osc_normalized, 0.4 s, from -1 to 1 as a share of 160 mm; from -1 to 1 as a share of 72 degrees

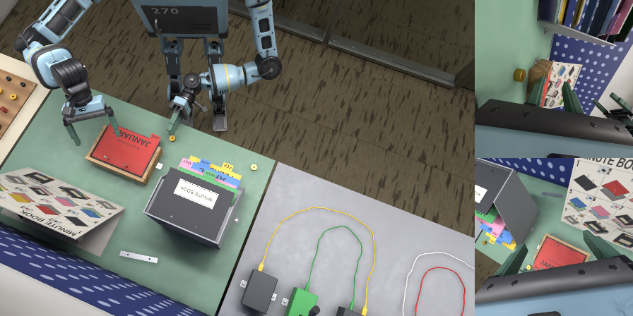R 594 -223 317, 57 15 -81, 26 -96 0, 110. L 465 -45 74, 92 -38 -9, 8 -4 100, 34. Base. Camera 996 189 1324, -32 2 -95, 0 100 2

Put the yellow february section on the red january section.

[0.000, 0.000, 0.000, 0.000, 0.000, 0.000, -1.00, 0.198, 0.545, 0.002, -0.005, -0.002, 0.006, 0.38, 0.000, 0.000, 0.000]
